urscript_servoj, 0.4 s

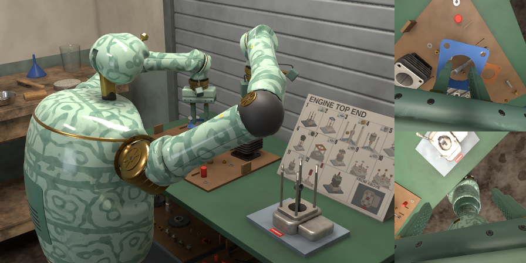R joints 148 49 -104 108 -99 128 -141, 400 -231 346, 0 0 -100, -44 -90 0, 110. L joints 116 47 -97 102 139 -113 -41, 497 233 185, 1 -1 -100, -74 68 -1, 31. Torso joints 282. Base. Camera -347 -1226 833, 46 80 -38, 86 -50 -3
servoj([2.5870, 0.8479, -1.8212, 1.8802, -1.7261, 2.2364, -2.4538]) # right
rq_move(0) # right
servoj([2.0276, 0.8247, -1.6897, 1.7823, 2.4250, -1.9714, -0.7143]) # left
rq_move(183) # left
set_torso([0.282])
set_base([0.000, 0.000, 0.0000])

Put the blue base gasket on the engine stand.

servoj([2.5876, 0.8488, -1.8203, 1.8807, -1.7253, 2.2367, -2.4537]) # right
servoj([2.1192, 0.5103, -1.6700, 1.6674, 2.5607, -1.9749, -0.6897]) # left
rq_move(178) # left
